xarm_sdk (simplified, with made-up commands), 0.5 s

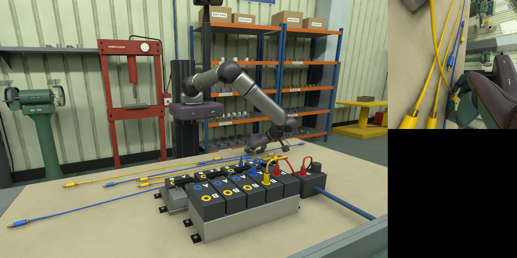R 382 211 821, -56 24 -79, -38 -92 0, 10, tips 16 30 106, 17 65 108, 7 44 74, -10 40 66, -21 39 59. Base. Camera 1193 -436 1212, -90 35 -25, 37 93 -3
arm.set_servo_cartesian([382.2, 211.5, 820.9, -179.7, 37.5, -22.4])
arm.set_gripper_position(86)
arm.move_thumb(16.0, 29.6, 105.8)
arm.move_index(17.5, 65.0, 107.8)
arm.move_middle(6.6, 43.6, 74.3)
arm.move_ring(-9.9, 40.3, 66.2)
arm.move_little(-21.2, 39.2, 59.2)
base.move(0.0, 0.0, 0.0)

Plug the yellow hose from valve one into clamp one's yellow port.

arm.set_servo_cartesian([380.9, 211.0, 819.1, -180.0, 37.6, -22.5])
arm.set_gripper_position(49)
arm.move_thumb(17.1, 29.4, 106.2)
arm.move_index(18.3, 56.1, 107.9)
arm.move_middle(6.6, 43.7, 74.5)
arm.move_ring(-9.9, 40.7, 65.5)
arm.move_little(-21.0, 39.1, 59.3)
base.move(0.1, 0.0, 0.0)
